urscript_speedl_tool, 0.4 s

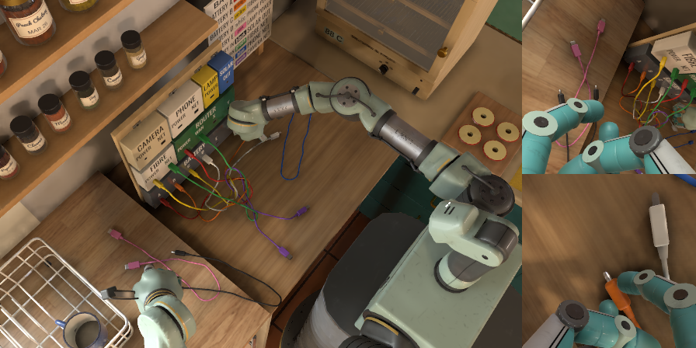R 8 1315 812, 11 91 41, -24 42 -88, 27, tips 0 29 103, 15 8 147, -16 9 147. L -198 1035 289, -28 77 58, -34 -64 69, 20, tips 0 -28 101, 12 -7 146, -11 -7 146. Base. Camera 1333, 2 89 45, 100 -2 0

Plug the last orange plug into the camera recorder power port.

speedl(in_tool([0.000, 0.000, 0.000, 0.00, 0.00, 0.00]), a=5) # right
rq_move(246) # right
set_thumb([0.000, 0.000, 0.000]) # right
set_index([-0.015, -0.002, -0.014]) # right
set_middle([0.013, 0.002, -0.014]) # right
speedl(in_tool([0.000, 0.001, 0.001, 0.00, 0.00, 0.00]), a=5) # left
rq_move(218) # left
set_thumb([0.000, 0.001, -0.005]) # left
set_index([0.000, 0.000, 0.000]) # left
set_middle([0.000, 0.000, 0.000]) # left
set_base([0.000, 0.000, 0.000])
